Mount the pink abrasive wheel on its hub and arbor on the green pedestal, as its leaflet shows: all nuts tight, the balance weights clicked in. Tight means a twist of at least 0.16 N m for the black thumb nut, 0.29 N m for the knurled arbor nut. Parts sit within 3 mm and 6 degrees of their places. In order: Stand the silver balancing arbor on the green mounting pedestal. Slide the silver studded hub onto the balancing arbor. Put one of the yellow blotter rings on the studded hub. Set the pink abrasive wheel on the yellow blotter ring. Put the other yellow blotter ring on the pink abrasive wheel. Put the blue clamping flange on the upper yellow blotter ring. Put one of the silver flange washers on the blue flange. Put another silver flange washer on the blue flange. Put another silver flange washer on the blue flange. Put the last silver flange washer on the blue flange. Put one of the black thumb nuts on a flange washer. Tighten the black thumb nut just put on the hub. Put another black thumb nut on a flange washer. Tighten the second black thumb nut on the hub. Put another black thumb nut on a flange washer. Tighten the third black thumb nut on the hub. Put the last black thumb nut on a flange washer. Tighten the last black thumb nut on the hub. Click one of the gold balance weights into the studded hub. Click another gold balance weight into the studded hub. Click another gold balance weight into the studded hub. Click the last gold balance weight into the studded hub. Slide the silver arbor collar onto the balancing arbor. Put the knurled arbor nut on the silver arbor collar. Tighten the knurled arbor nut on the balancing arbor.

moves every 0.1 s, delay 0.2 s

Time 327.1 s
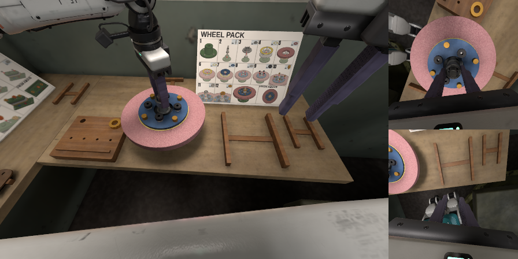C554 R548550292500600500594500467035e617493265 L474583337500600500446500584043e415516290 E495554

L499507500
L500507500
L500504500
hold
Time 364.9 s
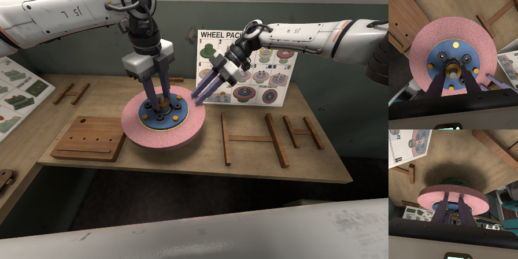C554 R501592348433570475535500406030e587528304 L473586337500600500560500580046e414522291 E495554

L500500500500527500500
L500499499500527500500
L500499499500527500500
L500499499500527500500
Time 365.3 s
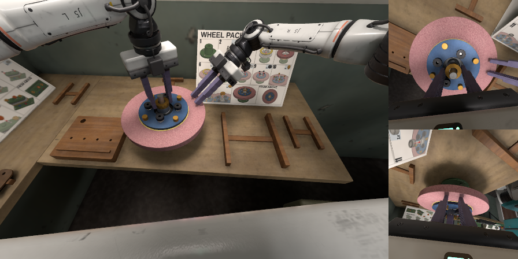C554 R501592348433570475535500406030e587528304 L473586337500600500588500547046e414523291 E495554

L500499499499527500500
L500499499499526500500
L500499499500517500500
hold
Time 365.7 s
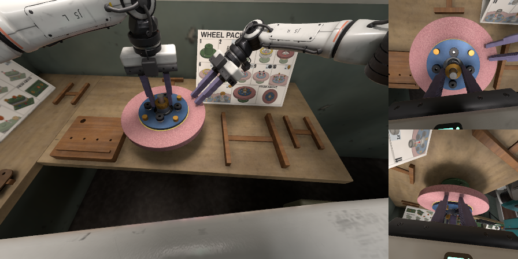C554 R501592348433570475535500406030e587528304 L473586337500600500600500509046e413524291 E495554

L500500501500503500500
hold
hold
hold
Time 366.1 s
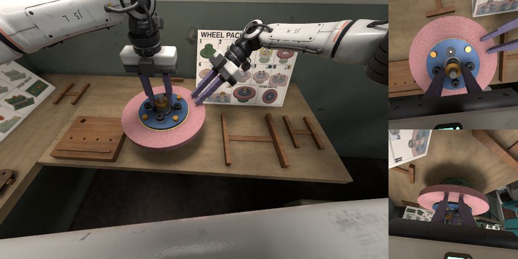C554 R501592348433570475535500406030e587528304 L473586336500600500600500496047e413525291 E495554

hold
L500500501500502500510
L500500501500502500509
hold
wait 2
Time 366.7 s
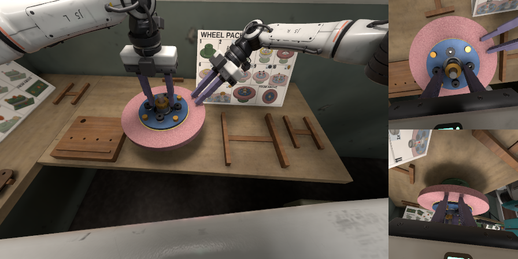C554 R501592348433570475535500406030e587528304 L473585336500600500600500495057e413525292 E495554

hold
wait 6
R500491500 L499489500
R502478499500500499540 L496478495500499500524
R512469490502499496540 L488477480500498500500
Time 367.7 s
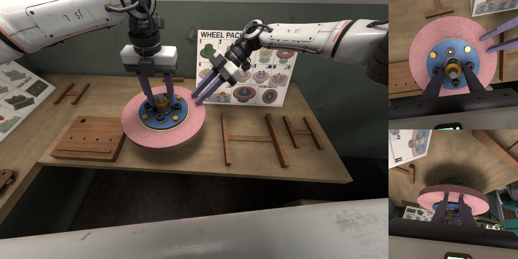C554 R501592348434571475535500406030e587528304 L473585336500600500600500494056e413525291 E495554

R524470479504498491540e522464483 L481482465500496500500e470488483
R533478471506498488540 L476487458500495500500
R539487467506497486540 L475492456499495500500
R543492466506496485525 L475495456499495500500
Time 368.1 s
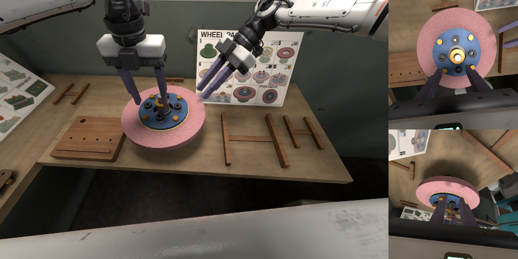C554 R509580342441577478536501407045e592518300 L467576326501600501600499498080e406520287 E495554

R544494465506496484500 L475496456499495500500
R543494464506497484500 L475496455498496500500
R543494465506497484500e525489471 L475495455498496501500
R544494465506496484500e525495471 L475496456499495501500
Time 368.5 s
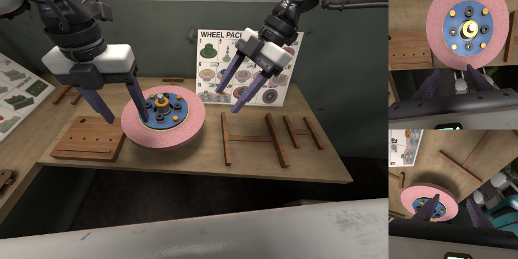C554 R527576327461591485540502409080e606505287 L456573306501600501600499506080e390519276 E495554

R544494465506496484500e522496471 L477496459499495500500
R543493465506497484500e522504473 L481497466498496500500
R541493468505497485500e520507476 L487498476
R534495475504497488500 L493499488499499501500
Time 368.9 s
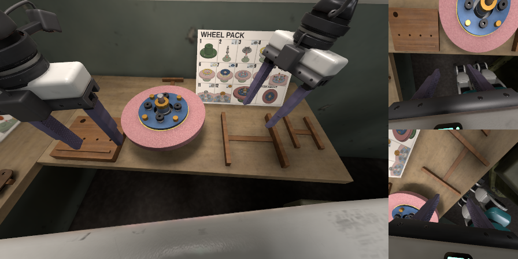C554 R546573311483598494545502411080e617502273 L446571288501600501599499513080e378520262 E495554

R524496482503498491500 L498500497
R513498490501499494500
hold
R501500500
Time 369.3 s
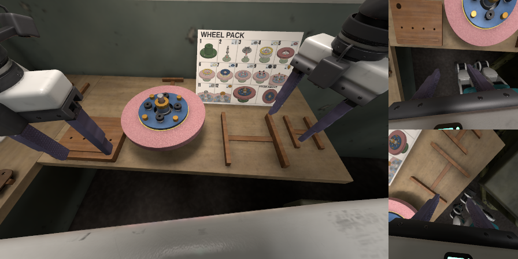C554 R559570301499600501548501412080e625505263 L443571283500600500599500514080e375520256 E495554

hold
hold
hold
hold
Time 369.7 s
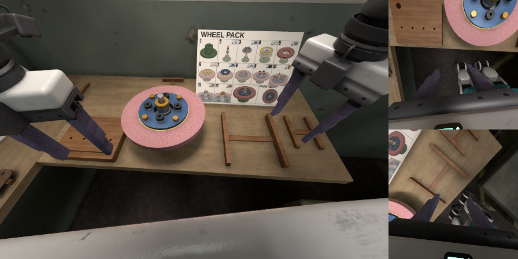C554 R560570301500600500548500412080e625504263 L443571283500600500599500514080e375520257 E495554

hold
hold
hold
hold
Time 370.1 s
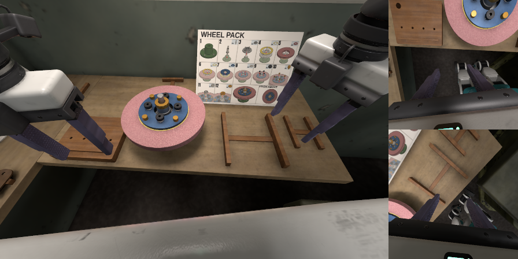C554 R560570301500600500548500412080e625504263 L443571283500600500599500514080e375520257 E495554

hold
